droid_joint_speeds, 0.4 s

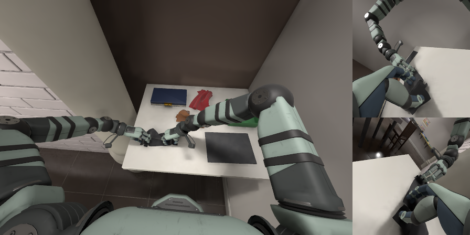R joints 103 2 33 92 -5 -11 -86, 429 59 15, 0 1 -100, -5 100 1, 30, tips 13 18 105, 20 60 105, 5 61 105, -8 33 56. L joints 95 56 37 94 -4 -43 -125, 421 199 28, 1 -37 -93, -1 93 -38, 36, tips 13 -15 105, 20 -64 105, 5 -64 105, -8 -34 56. Torso joints 787. Base. Head 5 54. Camera 128 8 670, 58 5 -81, 8 -100 0

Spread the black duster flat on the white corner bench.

[0.00, 0.00, 0.00, 0.00, 0.00, 0.00, 0.00, 0.62, 0.000, 0.000, 0.000, 0.000, 0.000, 0.000, 0.000, 0.000, 0.000, 0.000, 0.000, 0.000, -0.04, -0.01, 0.00, -0.02, -0.02, 0.00, 0.00, 0.55, 0.000, 0.000, 0.000, 0.000, 0.000, 0.000, 0.000, 0.000, 0.000, 0.000, 0.000, 0.000, 0.000, 0.000, 0.000, 0.000, 0.00, 0.00]
